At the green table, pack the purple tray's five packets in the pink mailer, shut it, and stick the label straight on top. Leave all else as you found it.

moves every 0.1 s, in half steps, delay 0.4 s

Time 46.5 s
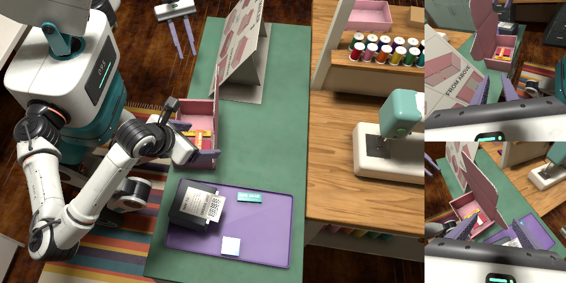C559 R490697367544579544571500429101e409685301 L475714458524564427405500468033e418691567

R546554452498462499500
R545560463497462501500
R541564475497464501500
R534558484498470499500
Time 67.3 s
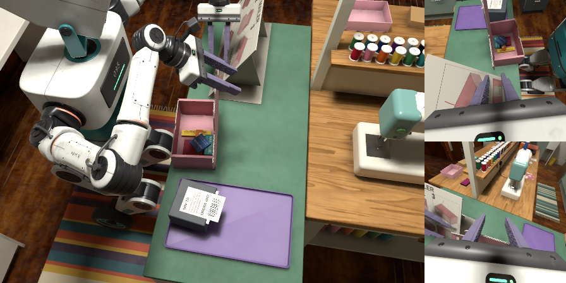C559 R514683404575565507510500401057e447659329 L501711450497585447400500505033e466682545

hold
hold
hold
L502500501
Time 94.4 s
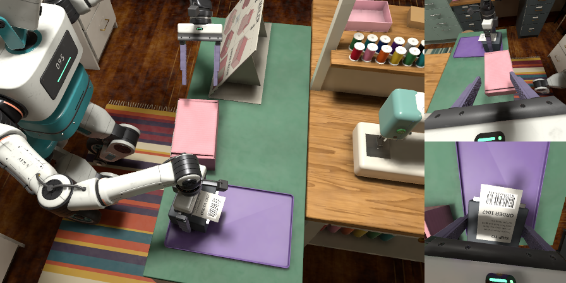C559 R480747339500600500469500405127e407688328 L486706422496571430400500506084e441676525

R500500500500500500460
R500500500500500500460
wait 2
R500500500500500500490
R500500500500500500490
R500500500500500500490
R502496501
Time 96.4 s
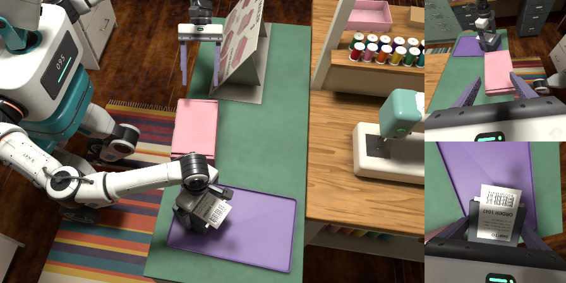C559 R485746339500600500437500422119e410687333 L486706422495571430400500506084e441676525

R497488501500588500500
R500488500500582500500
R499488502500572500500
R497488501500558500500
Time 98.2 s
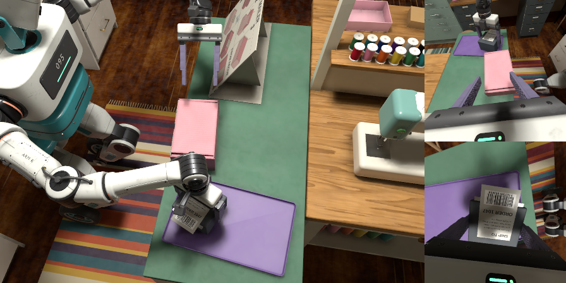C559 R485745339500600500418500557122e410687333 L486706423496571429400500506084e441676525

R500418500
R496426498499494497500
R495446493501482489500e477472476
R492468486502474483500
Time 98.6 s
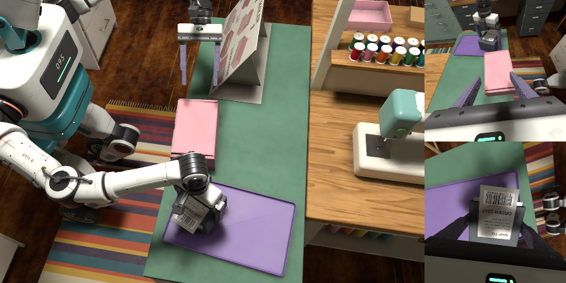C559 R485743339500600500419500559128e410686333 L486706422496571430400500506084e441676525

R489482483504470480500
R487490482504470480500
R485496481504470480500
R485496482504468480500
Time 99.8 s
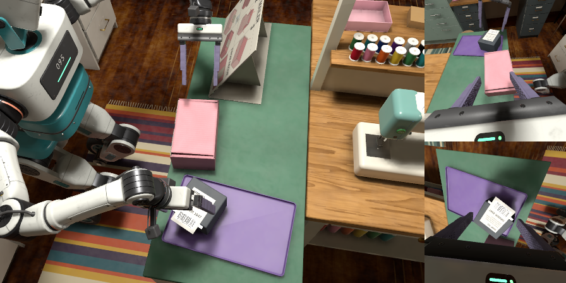C559 R478724330532594515405530512128e386684311 L486706422495571429400500506084e441676525

R487496477504468480500
R490496476504470480500
R488496475504470480500
R488496480504468480500
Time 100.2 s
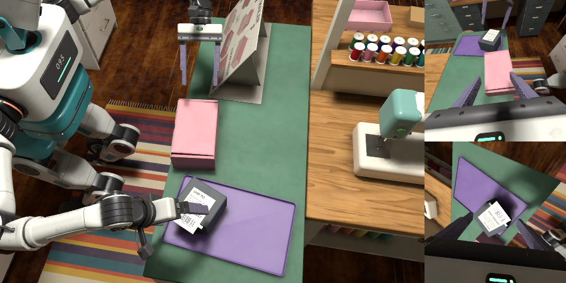C559 R475723325541587526411545491128e376688306 L486706422496571429400500506084e441676525

R491496479503468479500
R493498483503470479500
R493498485504470480500
R495498488504468480500
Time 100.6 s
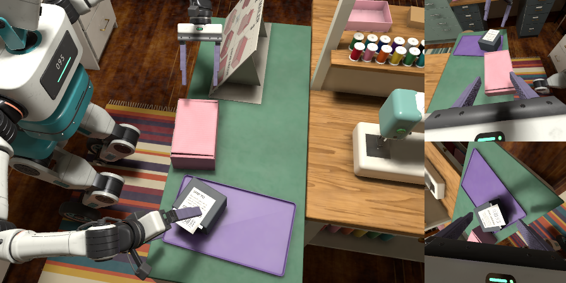C559 R472722320546580539423558473128e370691304 L486706423496571429400500506084e441676525

R497500494504468480500
R498500499503472481500
R498500499501476485500
R500500500501484489500
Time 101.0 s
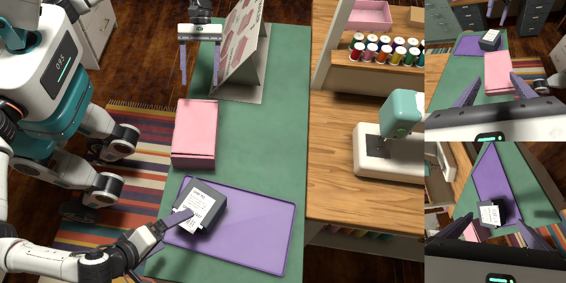C559 R470722316548571552442570458128e369694304 L486706423496571429400500506084e441676525

R500500500
hold
R500498500500500500500
R500500500
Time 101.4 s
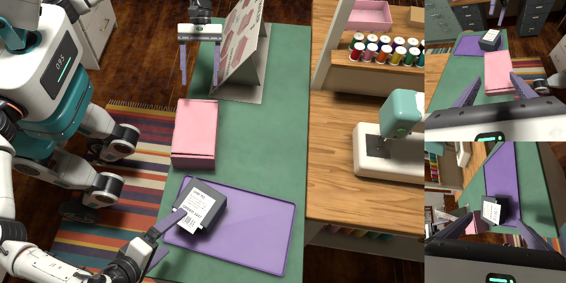C559 R469722315545563564462578450128e374695305 L486706422496571430400500506084e441676525

hold
hold
hold
R510514515500500500460
R518528530500500500460
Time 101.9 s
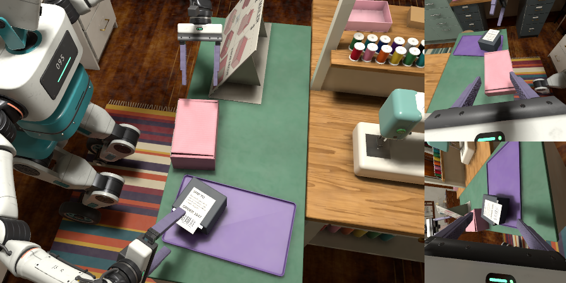C559 R469722315544561566466579449128e375696306 L486706423496571430400500506084e441676525

R519532536500500500460
R519528531
R520526529
R517524527500500500460
R509516516500500500464
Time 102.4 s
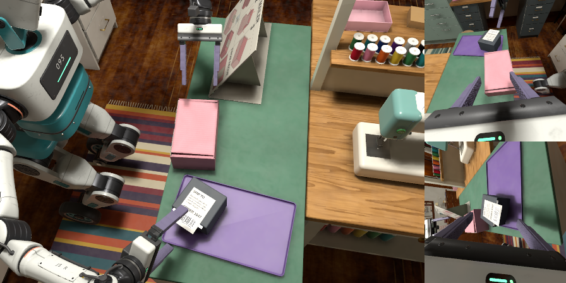C559 R471725319544561566466579449128e375697306 L486706422496571430400500506084e441676525

hold
hold
R500500500500500500460 L500500500500500500460
R500500500500500500460 L500500500500500500460
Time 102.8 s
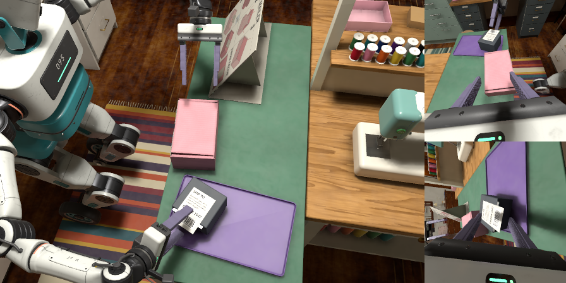C559 R475730325544561566466579449067e376700306 L486706423496571430400500506084e441676525

R502498501500500500468 L500500500500500500460
hold
hold
L500500500500500500470
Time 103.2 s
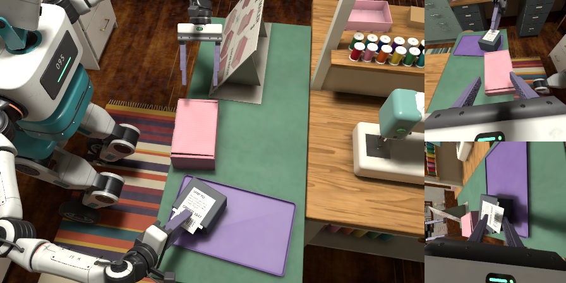C559 R476731326544561565466579449032e376700306 L486706422496571430400500506084e441676525

hold
hold
hold
hold
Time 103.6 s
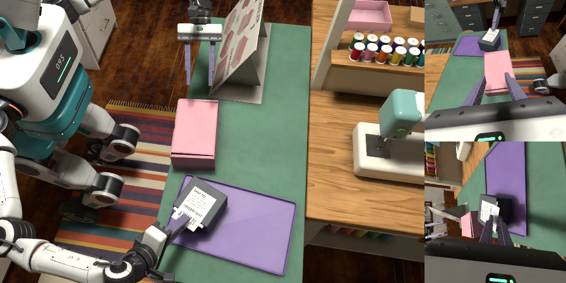C559 R475731325544562565465579449009e376700306 L486706422496571430400500506044e441676525

hold
hold
R500514500
R502498501
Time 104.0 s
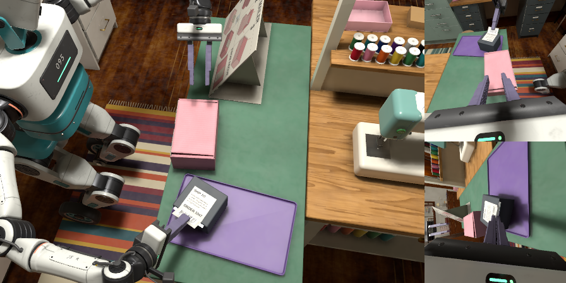C559 R476729326545560566467580451000e376700306 L486706423496571429400500506035e441676525

R504480505
R508460511
R510454515
R508454514
R508450511
R506446515500502500500
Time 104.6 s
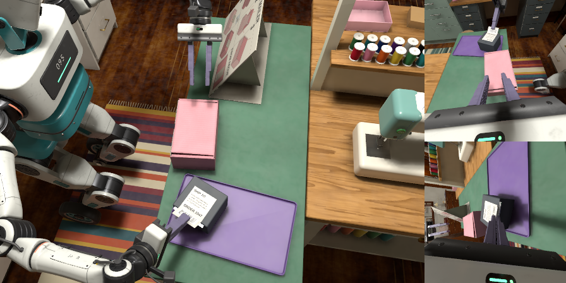C559 R476727326544561566466579449000e377699306 L486706422496571430400500506035e441676525

R505446523500508500500e491478495
R500460546500518500500e461486483
R494478565500528500500
R492488578500534500500
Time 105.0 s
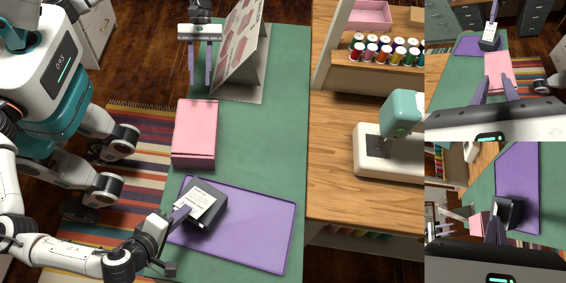C559 R478717329544562565466579449000e380695308 L486706422496571430400500506035e441676525

R493490580501536498500
R492490582501536498500
R493492580502536501500
R495494579502534501500
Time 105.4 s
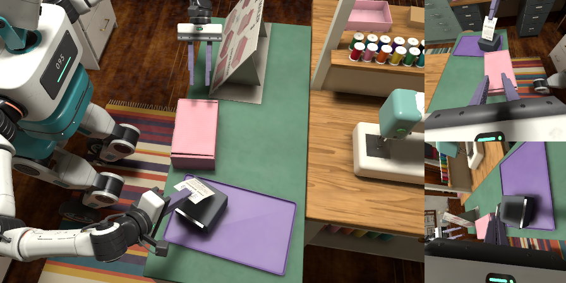C559 R478708338552562559459578454000e373692305 L486706422496571430400500506035e441676525

R497500580502534501500
R500502580502536501500
R501502578500536500500
R503504577500536500500
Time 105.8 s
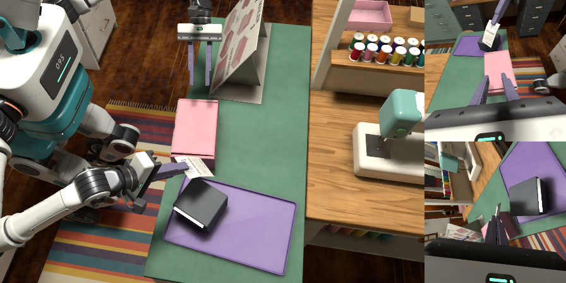C559 R477706356566562542448579466000e366690303 L486706422495571430400500506035e441676525

R506506576502536501500e594474549
R506508576502536501500e600468564
R504506573500536500500
R503504561500530500500
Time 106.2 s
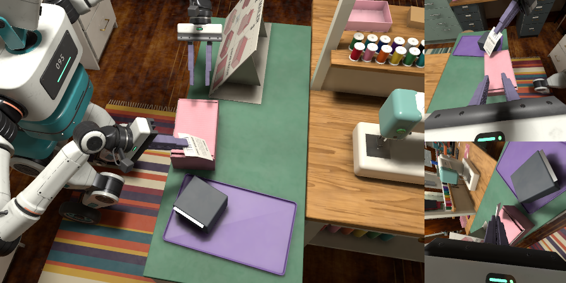C559 R476706373575562524441579481000e376687306 L486706422496571430400500506035e441676525

R503504545501522498500
R501504523500512500500
R501500507500504500500
hold
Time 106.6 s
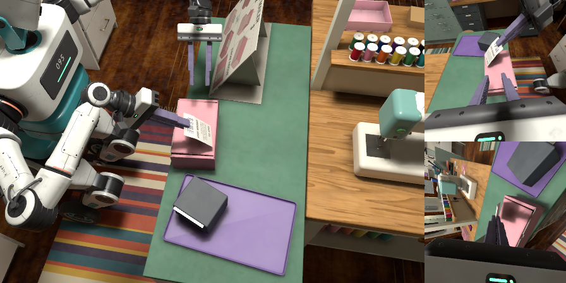C559 R478708390578562503438579497000e397681319 L486706422496571430400500506035e441676525

R498500499
hold
hold
hold
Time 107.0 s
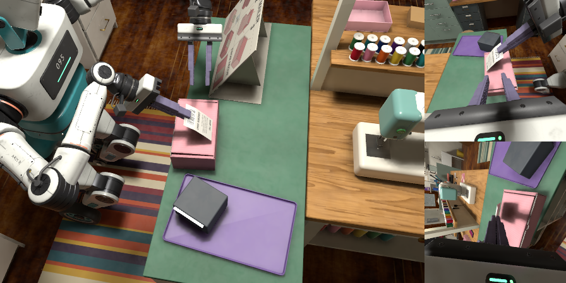C559 R478708396579561494439579504000e406679328 L486706423496571430400500506035e441676525

R503516499
R501532498
R494538499
R487536500 L501504498
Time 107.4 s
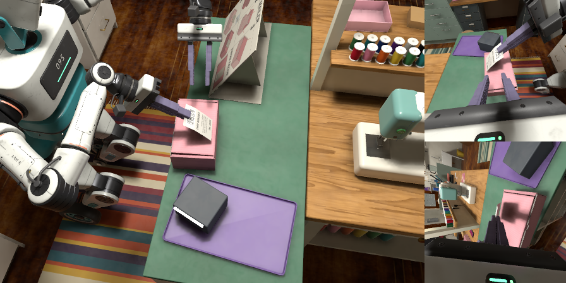C559 R478708396579561495439579504000e405679328 L486706422496571430400500506035e441676525

R483532502e503534499 L502520483
R481532501e504536502 L504540463
R481534501e499526497 L506556447
R484534500e500530500 L509562434
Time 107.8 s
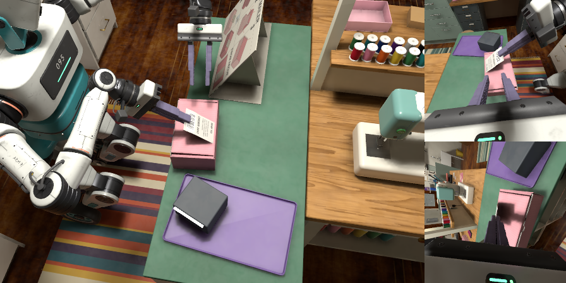C559 R477715396579561495439579504000e405682327 L486706422496571430400500506035e441676525

R487534500 L504556422
R488532500e498534499 L499540415498502499500
R493520501e502528505 L497532426
R497510501 L497526443
